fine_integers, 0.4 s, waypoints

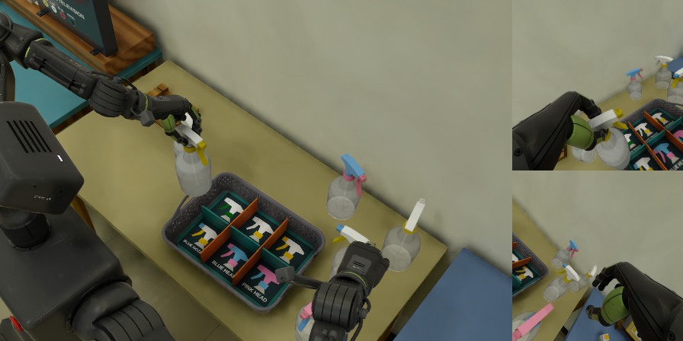R 444 -366 351, 29 1 -96, 90 34 28, 36, tips 15 21 124, 24 73 126, 6 73 125, -10 40 66, -21 39 60. L 434 126 334, 15 -30 -94, -99 0 -16, 15, tips 15 -32 124, 24 -62 125, 6 -62 125, -10 -41 56, -22 -41 51. Base. Camera -43 -572 1313, 43 43 -80, 73 -69 2
44384,-36570,35140,16616,23669,2557,3645,1513,2123,12438,2365,7271,12550,596,7264,12536,-1030,3987,6607,-2130,3876,5954,43435,12561,33409,20985,-21417,4992,1493,1529,-3207,12434,2351,-6234,12521,634,-6167,12534,-971,-4137,5634,-2179,-4128,5094,0,0,0

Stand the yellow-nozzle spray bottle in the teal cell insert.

44388,-36605,35138,16615,23677,2580,3594,1526,2121,12443,2374,7270,12511,594,7281,12541,-1042,4002,6588,-2088,3887,6003,46664,3202,33215,22979,-19609,5112,43,1631,-4671,11948,2243,-5465,12279,562,-5548,12301,-1072,-4330,5554,-2176,-4219,5113,-12,-2,-1
